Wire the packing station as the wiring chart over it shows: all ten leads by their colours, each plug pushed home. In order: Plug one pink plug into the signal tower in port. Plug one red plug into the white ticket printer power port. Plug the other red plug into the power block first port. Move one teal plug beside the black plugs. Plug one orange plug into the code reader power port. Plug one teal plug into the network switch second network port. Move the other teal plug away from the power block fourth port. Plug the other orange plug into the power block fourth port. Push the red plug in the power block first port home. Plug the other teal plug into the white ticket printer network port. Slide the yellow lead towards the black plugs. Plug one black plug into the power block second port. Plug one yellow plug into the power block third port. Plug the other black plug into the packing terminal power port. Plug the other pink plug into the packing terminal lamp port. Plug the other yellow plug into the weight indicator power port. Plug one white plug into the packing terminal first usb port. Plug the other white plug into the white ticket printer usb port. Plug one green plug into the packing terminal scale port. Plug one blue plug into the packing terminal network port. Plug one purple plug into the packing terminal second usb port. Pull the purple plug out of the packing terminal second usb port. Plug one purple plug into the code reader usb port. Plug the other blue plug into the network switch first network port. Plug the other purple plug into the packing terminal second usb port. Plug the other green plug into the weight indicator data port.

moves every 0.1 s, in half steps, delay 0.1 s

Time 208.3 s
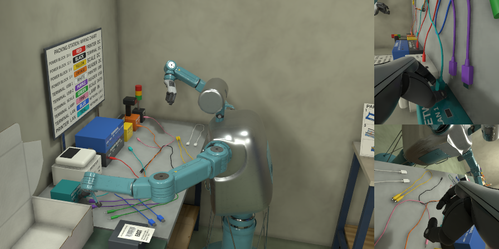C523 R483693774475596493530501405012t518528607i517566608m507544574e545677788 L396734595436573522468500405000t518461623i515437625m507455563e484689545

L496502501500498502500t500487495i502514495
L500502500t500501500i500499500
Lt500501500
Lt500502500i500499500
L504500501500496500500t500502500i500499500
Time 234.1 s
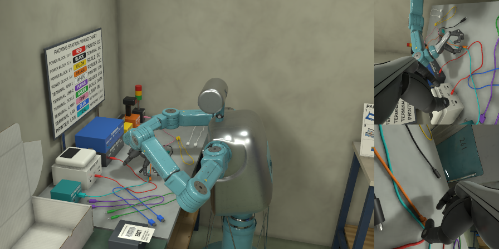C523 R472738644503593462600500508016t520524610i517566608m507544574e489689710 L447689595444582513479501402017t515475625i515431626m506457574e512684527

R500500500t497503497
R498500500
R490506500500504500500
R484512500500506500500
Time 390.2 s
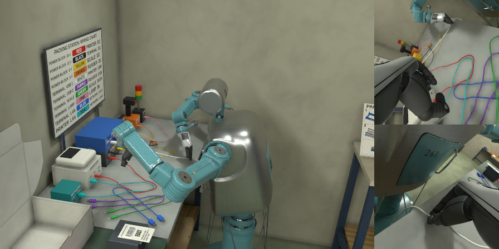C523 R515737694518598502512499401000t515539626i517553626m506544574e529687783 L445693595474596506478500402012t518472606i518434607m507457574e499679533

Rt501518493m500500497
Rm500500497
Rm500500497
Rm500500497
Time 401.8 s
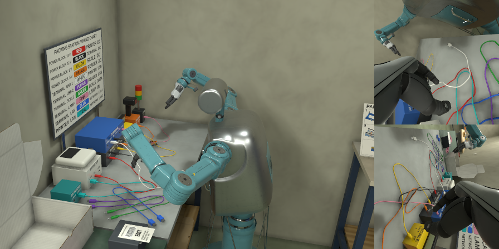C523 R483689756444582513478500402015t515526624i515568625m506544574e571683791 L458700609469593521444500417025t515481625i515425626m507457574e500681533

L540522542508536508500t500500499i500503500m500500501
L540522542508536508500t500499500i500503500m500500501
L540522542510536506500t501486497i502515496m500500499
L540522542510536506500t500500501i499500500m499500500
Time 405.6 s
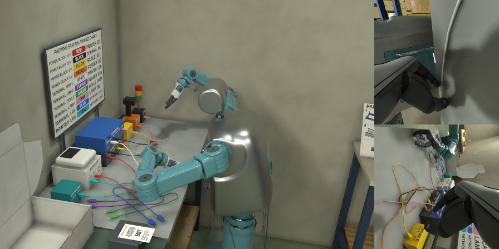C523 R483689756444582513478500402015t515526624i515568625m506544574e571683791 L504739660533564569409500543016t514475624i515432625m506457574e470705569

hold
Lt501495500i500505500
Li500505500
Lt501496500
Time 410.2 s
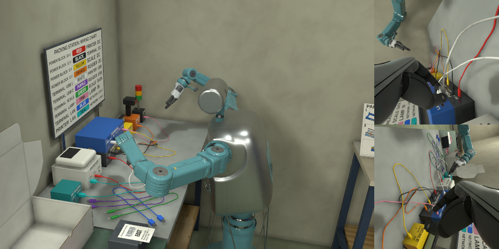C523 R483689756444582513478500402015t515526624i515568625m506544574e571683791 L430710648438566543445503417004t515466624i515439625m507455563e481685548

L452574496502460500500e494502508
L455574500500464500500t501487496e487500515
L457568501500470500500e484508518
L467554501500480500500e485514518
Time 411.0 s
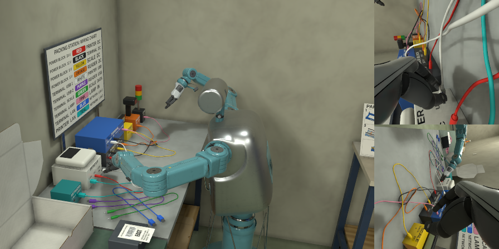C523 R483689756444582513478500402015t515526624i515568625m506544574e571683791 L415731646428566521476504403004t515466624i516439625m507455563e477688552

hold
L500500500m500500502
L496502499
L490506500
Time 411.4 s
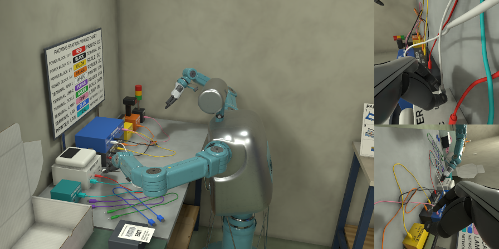C523 R483689756444582513478500402015t515526624i515568625m506544574e571683791 L415732646428566521476504403005t515467624i516439625m507455564e477688553

L490506500
L494502501
L496500501
L494498501
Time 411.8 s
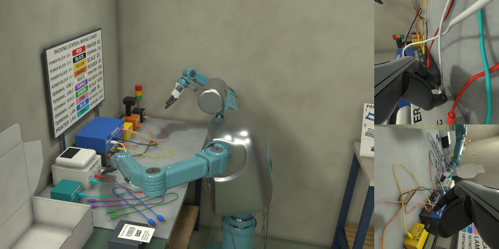C523 R483689756444582513478500402015t515526624i515568625m506544574e571683791 L413733646428566520476504403005t515467624i516439625m507455565e477688553

L492500502498500502500
L495500503499500504500
L496502501
Lt499493498i501507498
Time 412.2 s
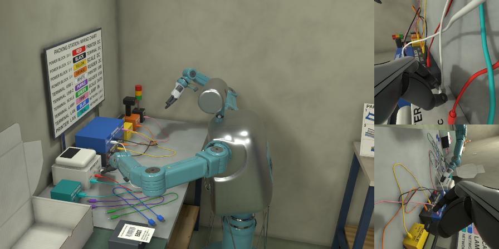C523 R483689756444582513478500402015t515526624i515568625m506544574e571683791 L412733647427565520476503403005t516467624i516439625m507455565e476688554

Lt499491498i501509498m500500499
Lt499490497i501510497
Lt500488497i502512496
L500500500t500487496i502514495m500500499
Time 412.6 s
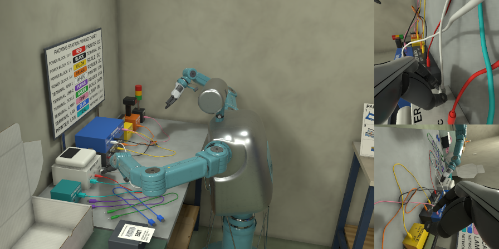C523 R483689756444582513478500402015t515526624i515568625m506544574e571683791 L412733647427565520476503403004t516466624i515439626m507455564e476688554

L506500499i502513496
L510500498
L510500498t500491498i502509498
L506500499t500495499i501506498
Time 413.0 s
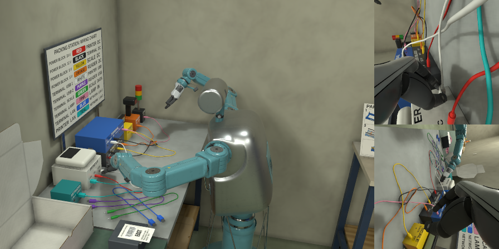C523 R483689756444582513478500402015t515526624i515568625m506544574e571683791 L413733647427565520476503403004t515466624i515440625m507455563e477689553

Lm500500501
L502500500
hold
hold
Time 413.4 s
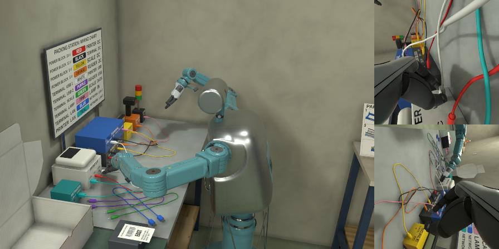C523 R483689756444582513478500402015t515526624i515568625m506544574e571683791 L414733647427565520476503403005t515467624i516439625m507455564e477689553

L496500501
L492500502
L492500502
L492500502
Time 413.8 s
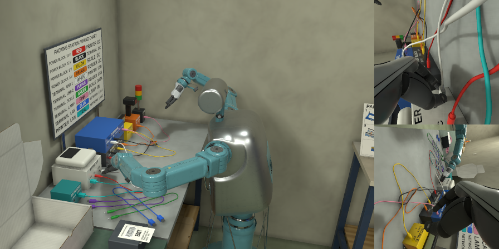C523 R483689756444582513478500402015t515526624i515568625m506544574e571683791 L413733647427565520476503403005t515467624i516439625m507455564e477689553

L494500501500498500500
L494500501502498500500
L494500501t501493498m500500501
Lt500492498i501508498
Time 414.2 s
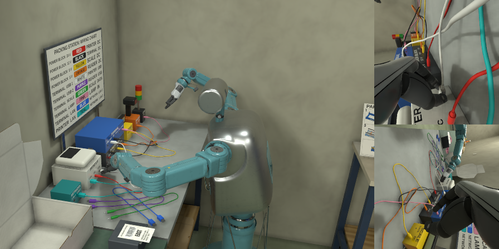C523 R483689756444582513478500402015t515526624i515568625m506544574e571683791 L412733647427565520477504403005t515467624i516439625m507455564e476689554

Lt500490497i501509497m500500499
Lt500489497i502511497
Lt501485495i503515495
L493500497500506502500t502473488i505527488m499500501
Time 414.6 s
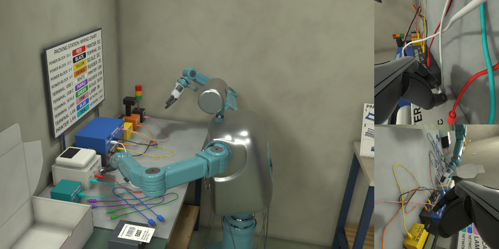C523 R483689756444582513478500402015t515526624i515568625m506544574e571683791 L412733647427565520477504403004t515467624i516440625m507455564e476689554

L489500496500512502500t504462480i507537479
L487500497500512500500m499500500
L485502499500510500500m500500499
L484502500500506500500i507538478
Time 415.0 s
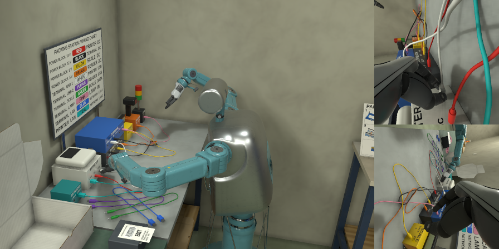C523 R483689756444582513478500402015t515526624i515568625m506544574e571683791 L411732647428565525471504405002t516465624i516440625m506455564e476689554

L482502500500506502500
L480500502500506502500
L478502501500504502500
L484502502500502500500
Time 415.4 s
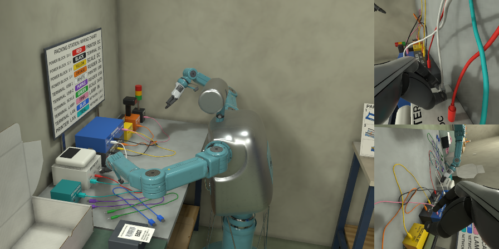C523 R483688756444582513478500402015t515526624i515568625m506544574e571683791 L410732647429565529466504406002t516464623i516440625m506455563e476691555

hold
hold
R496498499500494500500 L490502500t502473488i505530486
R491494496500488500500 L492502500t500490497i501511497
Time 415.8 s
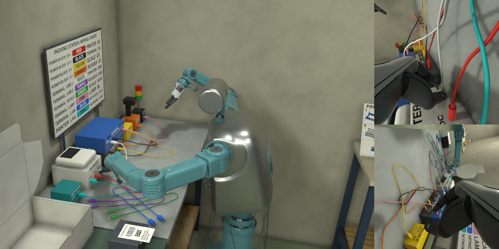C523 R483688756444582513478500402015t515526624i515568625m506544574e571683791 L410732647430565529464504407002t517464623i516439625m506455563e476692555

R486486493500478500500 L494502499t500501500i500499500
R486482491500470500500 L498500498t500501500
R483478489500466500500 L500490498t499502500i500499500
R483476487500464500500 L504476499t499502500i500499500
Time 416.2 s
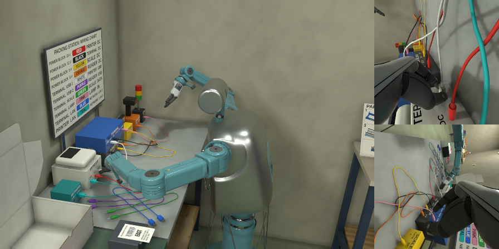C523 R481686754442582504493500400015t515526624i515568625m506544574e566681791 L409732647430565529465504407005t517465624i516436626m506455563e476692555

R482474485500462500500 L510456498t499507500i500496499m500500502
R482476485500462500500e445474492 L514446497m500501505e505490493
R481476488500462500500e444472488 L510460500t499505501i499497500m500501504e503480495
R481476488500462500500 L511482504i499499500m500501507
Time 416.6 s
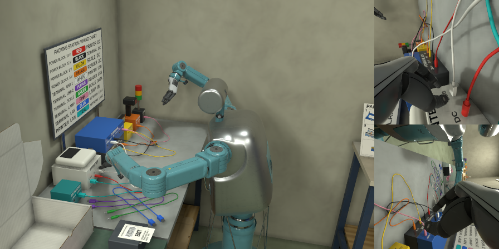C523 R478681751444582488520500402015t515526624i515568625m506544574e555677790 L411724646430565529465504406011t516471624i516433625m506456565e477689553

R480476486502462500500 L534472498m500500506
R480476486502462500500 L563454488
R482474485500462500500 L578440483
R480476486500464500500 L578442483m500500502
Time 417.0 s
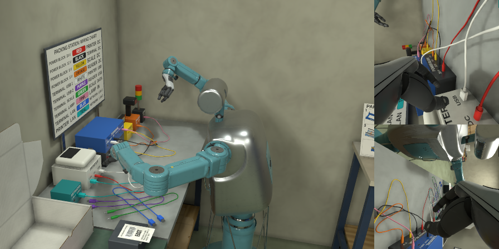C523 R474675748449582473547500412015t515526624i515568625m506544574e542672786 L418717645430565529465504406014t516473625i515432625m506457573e480684549

R480478486500466500500 L561456488
R483480487502468500500 L541470491e521482483
R486484491502474500500 L520486496e510488492
R490490494500484500500 Lt500501500
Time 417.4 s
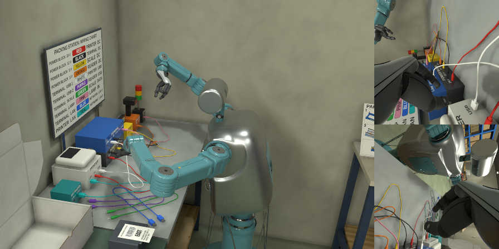C523 R470670744458582461568500427015t515526624i515568625m506544574e529667779 L432708642429565529465504406014t516473625i515432625m506457574e486680543

R495496497500492500500 L502502502
hold
hold
hold
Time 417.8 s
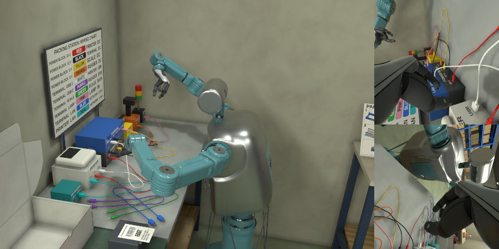C523 R469669743462582457574500433015t515526624i515568625m506544574e525666776 L433707642430565529465504406015t515474625i515432625m506457574e487680542

hold
Lt499504500i499495501
Lt499515502i499482502
Lt500528501i500472501
Lt501532498i501472498
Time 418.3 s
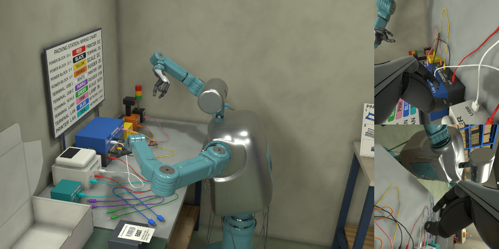C523 R469669743461582457574500433015t515526624i515568625m506544574e525666776 L433707642430565529465504406030t515483626i514420627m506457574e487680542

Lt501524496i501480496
hold
hold
hold
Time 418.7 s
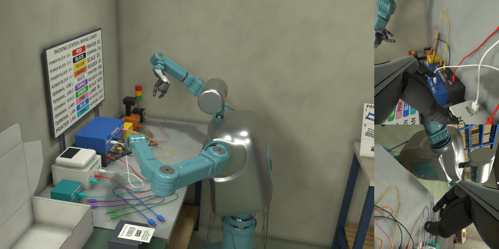C523 R469669743461582457574500433015t515526624i515568625m506544574e525666776 L433707642430565529465504406068t516511623i515398625m506457574e487680542

L500482500t500496501i500501500
L500466500t500488502i500507501
L500458500t500485501i500511501
L500462500t500486496i500507499
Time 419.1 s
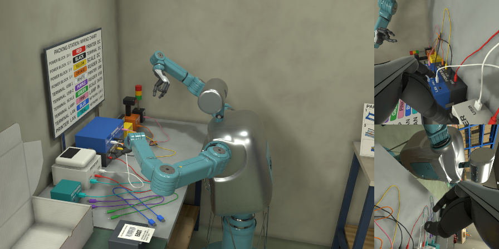C523 R469669743461582457574500433015t515526624i515568625m506544574e525666776 L433704642430565529465504407063t516508624i515402626m506457574e487679543

L500476500t499489491
L500490500t500488484i500506491
Lt500490486i500511483
Lt501488491i501511484
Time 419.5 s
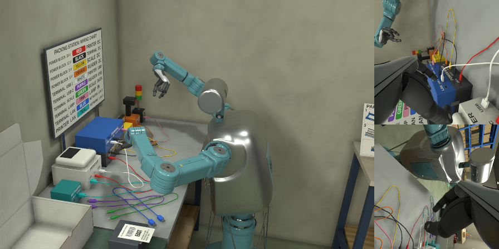C523 R469669743461582457574500433015t515526624i515568625m506544574e525666776 L433698642430565529465504406040t516489616i515412624m506457574e487677543

Lt501489496i501509490
Lt501494499i501510497 B500493500
Li500506499 B501479501
Li501505500 B502466501
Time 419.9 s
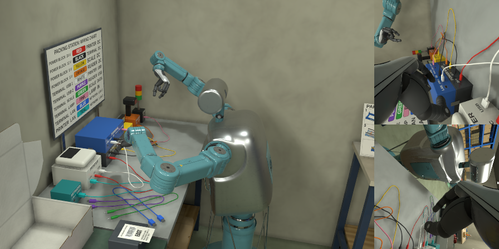C523 R469669744461582458574500433015t515526624i515568625m506544574e525666777 L433698643430565529465504407020t517477607i516427608m506457574e487677544

Li501504500 B502463501
Lt500499500 B502471501
Lt500497500i500502500 B501486501
Lt500498499i500502499
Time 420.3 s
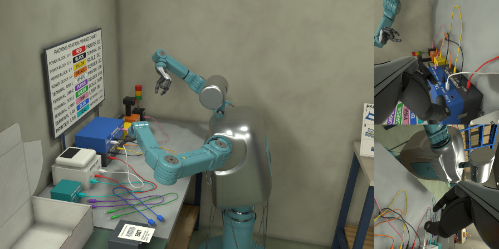C523 R472669759462582457574500433015t515526624i515568625m506544574e527666791 L435698657430565529465504406017t517476607i518433608m506457574e489677558

R499498494 Lt501493497i501507497m500500497
Lt500500499i500501500m500499500
Lt500500501i499498501m500500501
hold
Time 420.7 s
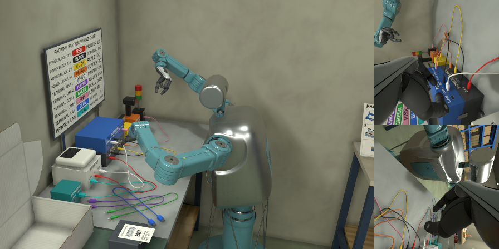C523 R471669758462582457574500433015t515526624i515568625m506544574e527666791 L435698657430565529465504406009t517471605i518437606m506457573e490677558

Lt500500501
Li500499500
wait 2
L497504486499496496500
L493510469496492491500
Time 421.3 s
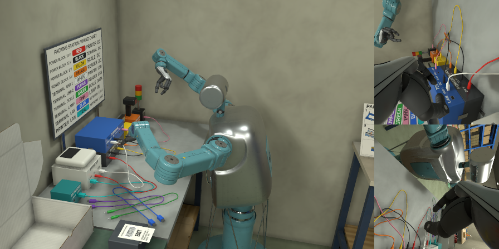C523 R471669758462582457574500433015t515526624i515568625m506544574e527666791 L435698657430565529465504406013t517473607i517433608m506457575e490677558

L491520442495486485500
L493530420494478481500
L493536403493474477500
L492540397494472475500
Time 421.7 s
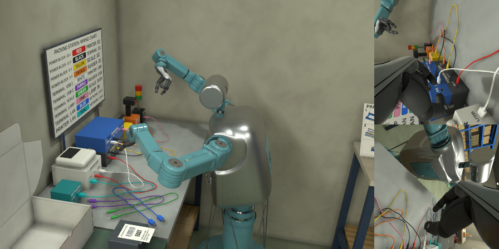C523 R471669758462582457574500433015t515526624i515568625m506544574e527666791 L434704643435574518478504403013t517473607i517433608m506457575e497680552

L491540395494472475500
L491540393494472475500
L491540395496470474500
L491540395498470474500
